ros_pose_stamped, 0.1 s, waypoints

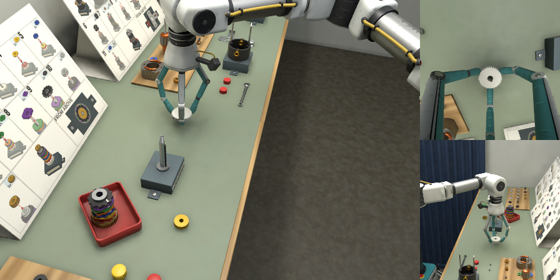R 647 -301 35, 0 0 -100, 64 77 0, 46, tips 0 -29 198, 26 15 199, -25 15 199. Base. Camera 377 392 643, 19 -70 -68, -95 -31 5
pose: {position: {x: 0.6474, y: -0.3009, z: 0.0349}, orientation: {x: -0.341, y: -0.940, z: -0.002, w: 0.001}}
gripper: {position: 0.0457}
thumb: {thumb_x: 0.0000, thumb_y: -0.0289, thumb_z: 0.1982}
index: {index_x: 0.0259, index_y: 0.0146, index_z: 0.1986}
middle: {middle_x: -0.0251, middle_y: 0.0147, middle_z: 0.1985}
base: {forward: 0.0000, left: 0.0000, turn_left: 0.000}

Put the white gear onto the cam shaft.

pose: {position: {x: 0.6474, y: -0.3009, z: 0.0549}, orientation: {x: -0.237, y: -0.972, z: 0.001, w: -0.001}}
gripper: {position: 0.0312}
thumb: {thumb_x: 0.0000, thumb_y: -0.0103, thumb_z: 0.1933}
index: {index_x: 0.0014, index_y: 0.0002, index_z: 0.1905}
middle: {middle_x: -0.0002, middle_y: 0.0008, middle_z: 0.1905}
base: {forward: 0.0000, left: 0.0006, turn_left: 0.000}
